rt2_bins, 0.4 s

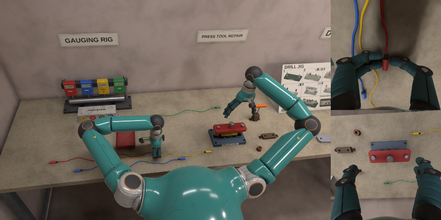R 417 -336 1064, -1 0 -100, 1 100 0, 126, tips 0 -75 146, 12 74 147, -12 74 147. L 388 89 850, 0 0 -100, 100 -1 0, 13, tips 0 15 129, 12 -15 130, -12 -15 130. Base. Camera -371 227 1923, 70 -16 -70, -17 -98 5

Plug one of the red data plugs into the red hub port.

0 128 128 128 128 128 128 0 128 128 128 128 128 128 128 128 128 128 128 128 128 128 128 241 128 129 128 128 134 128 128 128 128 128 128 128
